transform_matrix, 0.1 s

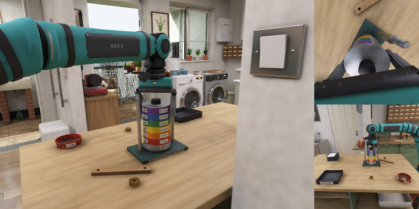R 883 -17 147, 0 0 -100, -40 92 0, 110. Base. Camera 324 -435 342, 78 58 -23, 59 -81 -2
matrix: -0.918 -0.397 -0.003 0.883 -0.397 0.918 -0.002 -0.017 0.004 0.000 -1.000 0.147; gripper: 0.110
base: 0.000 0.000 0.000

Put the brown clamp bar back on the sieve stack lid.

matrix: -0.918 -0.397 -0.002 0.883 -0.397 0.918 0.000 -0.018 0.002 0.001 -1.000 0.171
